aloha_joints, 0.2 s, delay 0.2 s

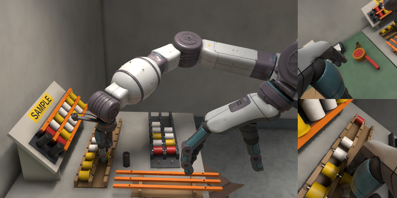R joints 135 13 -114 71 93 -95 143, 863 -34 38, 0 20 -98, 3 -98 -20, 13, tips 21 34 153, 23 82 155, 9 53 89. L joints 91 82 -15 130 88 -99 42, 520 398 334, 0 0 -100, -100 0 0, 119, tips 22 14 152, 30 -130 154, 6 -130 154. Torso joints 349. Base. Camera 654 929 726, 4 -91 -42, -100 -4 0
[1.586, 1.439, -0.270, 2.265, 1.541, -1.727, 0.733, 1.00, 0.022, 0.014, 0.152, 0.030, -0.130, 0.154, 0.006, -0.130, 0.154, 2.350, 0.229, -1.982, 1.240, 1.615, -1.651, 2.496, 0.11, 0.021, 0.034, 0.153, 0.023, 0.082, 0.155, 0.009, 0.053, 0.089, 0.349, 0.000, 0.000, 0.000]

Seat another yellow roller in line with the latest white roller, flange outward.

[1.584, 1.438, -0.272, 2.267, 1.539, -1.726, 0.735, 1.00, 0.022, 0.014, 0.152, 0.030, -0.130, 0.154, 0.006, -0.130, 0.154, 2.415, 0.286, -1.967, 1.320, 1.644, -1.683, 2.499, 0.00, 0.022, 0.041, 0.152, 0.024, 0.076, 0.153, 0.009, 0.054, 0.084, 0.351, 0.000, 0.000, 0.000]
